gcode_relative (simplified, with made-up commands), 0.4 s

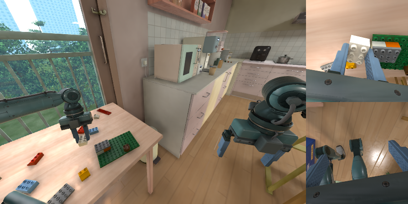R 366 -198 168, 0 0 -100, 0 -100 0, 110. L 368 422 77, -21 -14 -97, 60 -80 -1, 30. Base. Head 14 29. Camera 118 21 463, 85 20 -49, 23 -97 0

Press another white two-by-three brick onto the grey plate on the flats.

T2 G91 G1 X4.9 Y-52.5 Z-4.7 A-0.3 B-0.2 C9.4 S0.0
